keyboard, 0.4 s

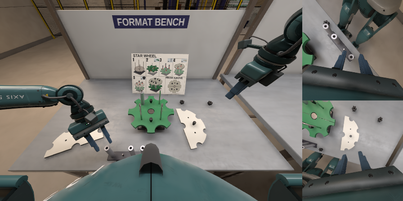R 298 238 276, -8 99 13, 86 0 51, 35. L -185 391 156, 31 87 -39, -78 0 -62, 38. Base. Head 0 45. Camera 544, 0 71 71, 100 0 0

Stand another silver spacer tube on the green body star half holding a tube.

R> d24 f1 s11 e4 L> d2 f3 s1 e1
